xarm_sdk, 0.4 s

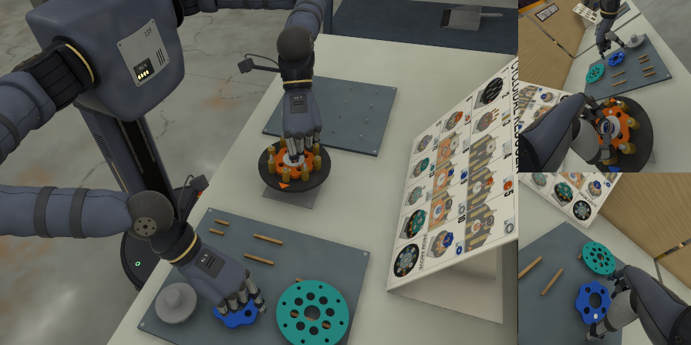R 569 -347 47, 0 0 -100, 100 7 0, 69, tips 15 -11 124, 15 104 124, 6 44 74, -10 40 66, -22 39 60. L 523 -26 93, 0 0 -100, -52 85 0, 17, tips 17 -24 107, 17 -68 108, 6 -45 66, -10 -42 58, -21 -41 53. Base. Camera 830 -571 707, -41 55 -73, 85 51 -9
right.set_servo_cartesian([569.0, -347.0, 47.1, 180.0, 0.1, 93.7])
right.set_gripper_position(614)
right.move_thumb(15.5, -10.6, 123.5)
right.move_index(15.0, 104.0, 124.3)
right.move_middle(6.3, 43.5, 74.3)
right.move_ring(-10.0, 40.5, 65.8)
right.move_little(-21.5, 38.9, 59.6)
left.set_servo_cartesian([523.1, -26.4, 92.6, 179.9, -0.2, -148.5])
left.set_gripper_position(153)
left.move_thumb(16.8, -23.8, 107.2)
left.move_index(17.2, -67.7, 108.3)
left.move_middle(6.4, -44.6, 66.3)
left.move_ring(-9.6, -42.1, 58.2)
left.move_little(-21.1, -40.8, 52.8)
base.move(0.0, 0.0, 0.0)

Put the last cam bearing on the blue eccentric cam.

right.set_servo_cartesian([569.0, -347.0, 47.2, 180.0, 0.1, 93.7])
right.set_gripper_position(612)
right.move_thumb(15.5, -9.9, 124.2)
right.move_index(14.9, 103.5, 124.0)
right.move_middle(6.3, 43.5, 74.4)
right.move_ring(-10.1, 40.6, 65.8)
right.move_little(-21.3, 38.9, 59.7)
left.set_servo_cartesian([522.4, -27.8, 85.1, 179.9, -0.1, -148.6])
left.set_gripper_position(18)
left.move_thumb(16.7, -26.8, 105.9)
left.move_index(17.3, -62.7, 106.9)
left.move_middle(6.4, -44.6, 66.4)
left.move_ring(-9.7, -42.3, 58.1)
left.move_little(-20.8, -40.9, 52.7)
base.move(0.1, 0.0, 0.0)
